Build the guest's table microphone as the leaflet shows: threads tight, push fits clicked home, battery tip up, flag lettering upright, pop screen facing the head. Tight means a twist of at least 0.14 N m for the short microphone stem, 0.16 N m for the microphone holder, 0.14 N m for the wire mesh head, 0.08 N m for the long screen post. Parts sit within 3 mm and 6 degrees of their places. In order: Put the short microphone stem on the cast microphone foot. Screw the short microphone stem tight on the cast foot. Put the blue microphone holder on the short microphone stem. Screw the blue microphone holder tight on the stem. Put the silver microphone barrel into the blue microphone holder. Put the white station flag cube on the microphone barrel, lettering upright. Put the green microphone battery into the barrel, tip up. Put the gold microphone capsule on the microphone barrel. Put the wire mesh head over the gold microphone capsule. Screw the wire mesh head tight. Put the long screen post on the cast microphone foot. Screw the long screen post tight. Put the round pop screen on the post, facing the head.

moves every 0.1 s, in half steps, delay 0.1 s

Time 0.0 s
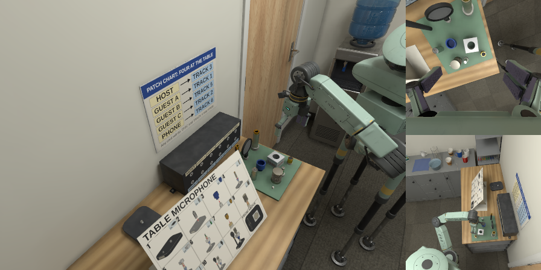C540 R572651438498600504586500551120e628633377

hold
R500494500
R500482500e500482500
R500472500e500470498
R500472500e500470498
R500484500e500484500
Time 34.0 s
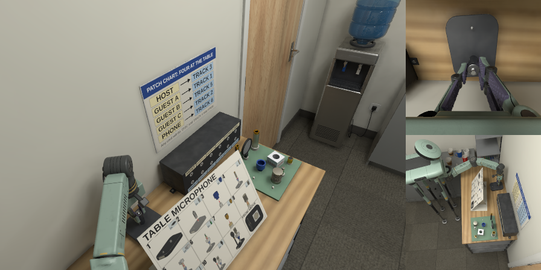C540 R425687370500600500436500424022e444648285

hold
hold
R502500499500542500500
R502500499500578500500
R502500499500558500500
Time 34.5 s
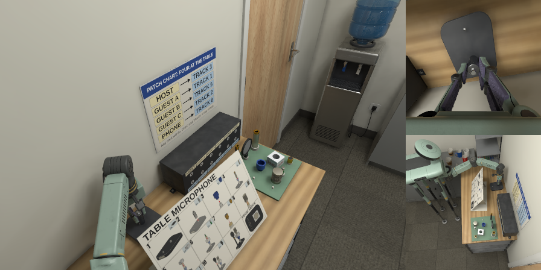C540 R425687370500600500418500442022e444648285

hold
hold
hold
R502500499498500501510
hold
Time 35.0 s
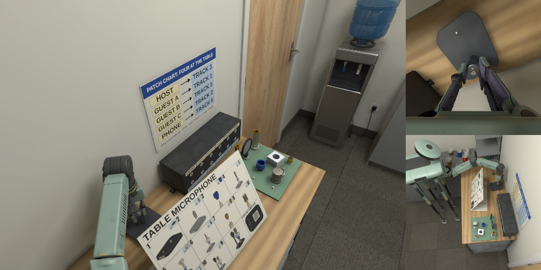C540 R425687370500600500410500456023e444649285

hold
hold
R498500501500476500500
R500500500502436499500
R500500500502410499500
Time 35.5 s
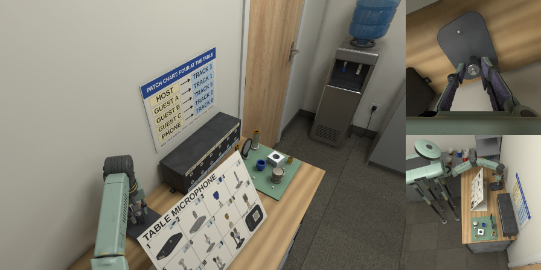C540 R425687370499600500417500444032e444648285

R499500498500402500500
R500500500500400500500
R500500500500398500500
R498500501500400500500
R500500500500400500500
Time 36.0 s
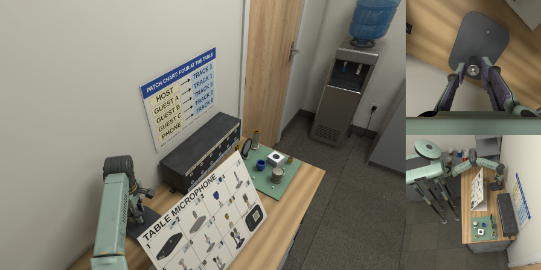C540 R425687370500600500487500401032e444647284

R500500500502400499500
R500500500502400499500
R500500500500400500500
R500498500500400500500
R500498500500400500500
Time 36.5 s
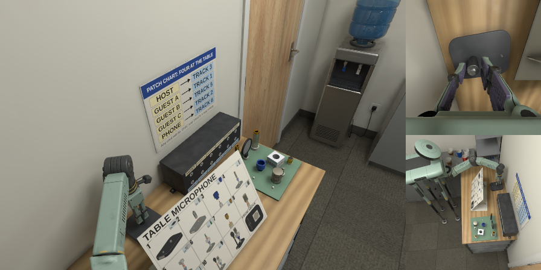C540 R425687370500600500579500439032e445645284

R499500498500400500500
R500502500500400500500
R500500500500400500500
R500500500500422500500
R500500500500464500500
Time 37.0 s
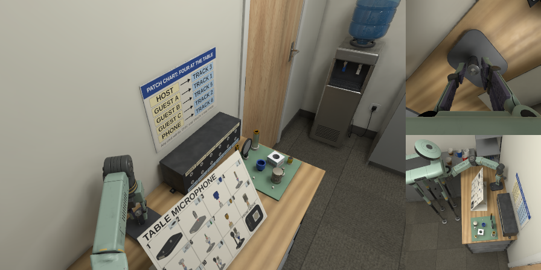C540 R425687370500600500596500527032e445642284

R500500500500492500500
hold
R500500500500500500483
hold
hold
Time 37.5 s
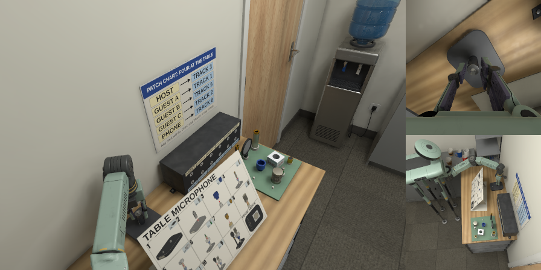C540 R425687370500600500593500536028e446642284

hold
hold
hold
R500500500500524500500
R500500500500564500490
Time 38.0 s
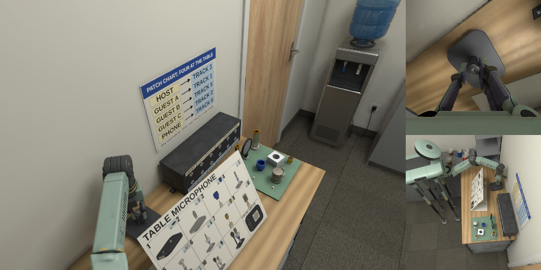C540 R425687370500600500593500536022e446642284

R500500500500590500500
R500500500500598500500
R500500500500602500500
R500500500500602500500
R500500500500600500500
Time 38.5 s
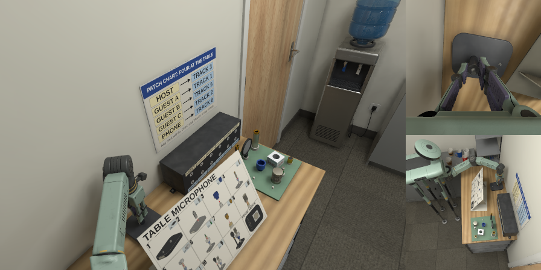C540 R425687370500600500586500450022e445644284

R500500500500598500500
R500500500500602500500
R502500499500600500500
R502500499500602500500
R500500500500600500500
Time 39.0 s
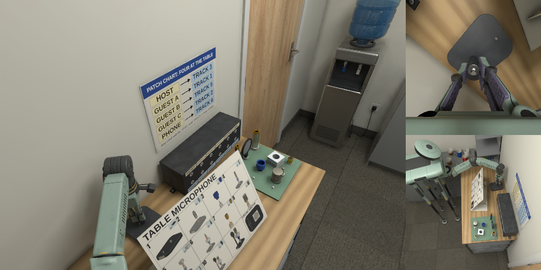C540 R425687370500600500510500400022e444646284

R500500500500600500500
R500500500500600500500
R500500500500600500500
R500500500500602500500
R500500500500578500511
